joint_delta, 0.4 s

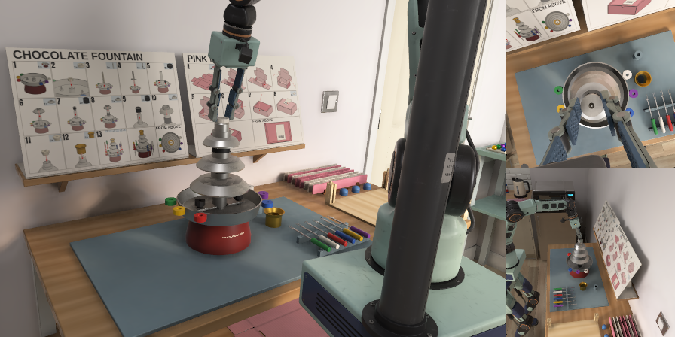R joints 41 28 77 95 -37 66 32, 543 134 1194, 29 5 -96, 18 -98 1, 34. Torso joints 403. Base. Camera -390 497 1358, 86 -42 -29, -42 -90 5

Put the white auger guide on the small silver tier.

R499501498502499497501517
